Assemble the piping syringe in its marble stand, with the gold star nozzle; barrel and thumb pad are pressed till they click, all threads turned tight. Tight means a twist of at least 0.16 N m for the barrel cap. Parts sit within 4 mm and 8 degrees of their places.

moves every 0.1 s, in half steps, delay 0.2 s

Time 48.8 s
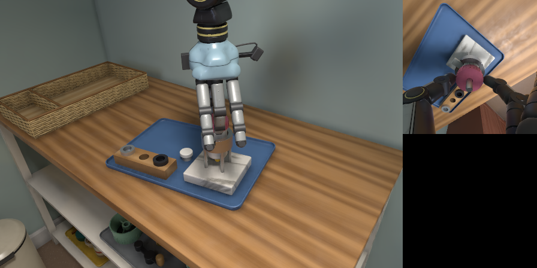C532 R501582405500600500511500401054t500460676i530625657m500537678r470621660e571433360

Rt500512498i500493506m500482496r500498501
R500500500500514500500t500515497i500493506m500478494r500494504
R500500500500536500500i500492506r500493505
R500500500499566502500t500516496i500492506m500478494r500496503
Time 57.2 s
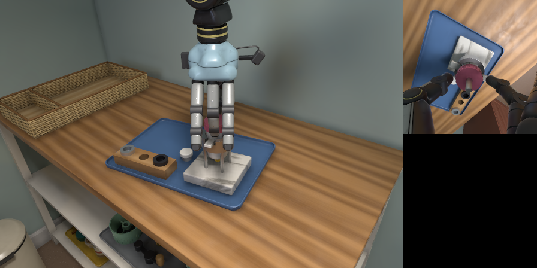C532 R501583405500600500502500400064t500455676i530625657m500542678r470625657e570433359

Rt500505499i500498502m500493499r500498502
Rt500510498i500494505m500485497r500494505
Rt500516496i500493506m500477494r500493506
Rt500514497i500492506r500492506
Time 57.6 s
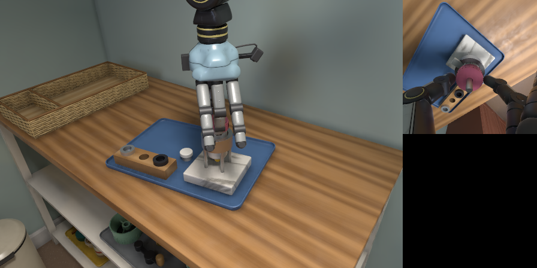C532 R501583405500600500511500401052t500461675i530623659m500536677r470622659e571433360

R500500500500516500500t500515497i500492506m500478494r500492506
R500502500500538500500i500492506r500492506
R498502499500566500500i500492505r500492505
R498502499500590500500i500492505r500492505
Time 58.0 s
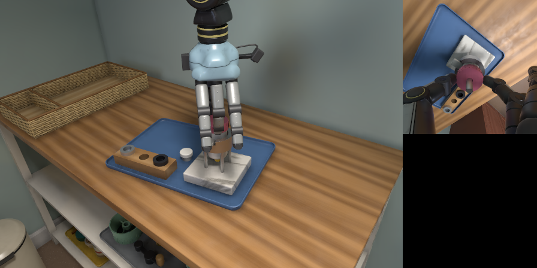C532 R501583405500600500498500400050t500462675i530613667m500535677r470613666e570433359

R498502499500604500500i500492505r500492505
R498502499500608500500i500492505r500492505
R498502499500608500500i500493504r500492504
R498502499499608502500
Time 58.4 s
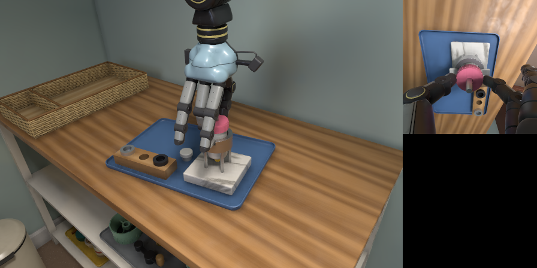C532 R501583405500600500435500424049t500462675i530603673m500535677r470603673e562431353

R498502499499606502500r500495502
R500502500500606500500
R498502499498606499500
R498502499500608500500
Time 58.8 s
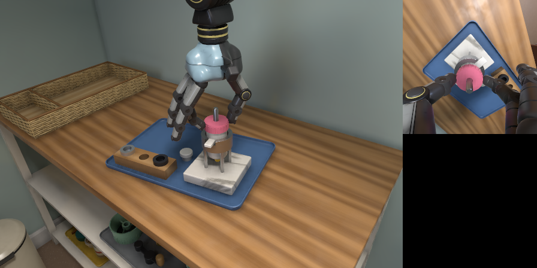C532 R501583405500600500401500490049t500462675i530599675m500534677r470596675e555429347

R500502500500608500500
R498502499500606500500
R498502499499606502500e457504467
R500502500500608500500
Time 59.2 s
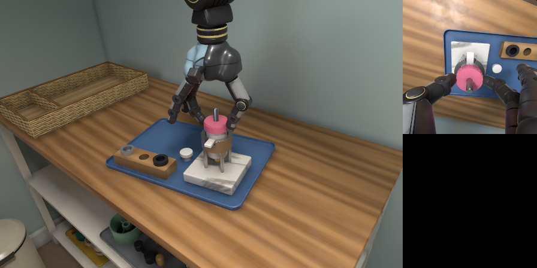C532 R501583405500600500421500562049t500462675i530599675m500534677r470596676e547429341

R499502497500608500500
R498502499500606500500
R501502498500606500500
R499502497500608500500
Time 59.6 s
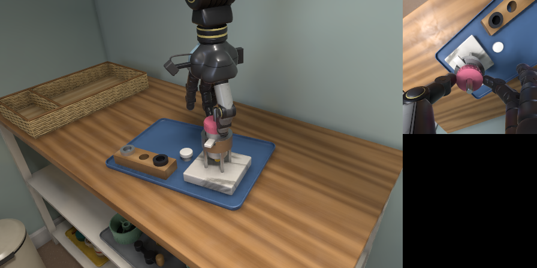C532 R501583405500600500486500599049t500462675i530599675m500535677r470596676e539430335

R499502497500608500500
R499502497500606500500
R499504497500606500500
R499504497500606500500
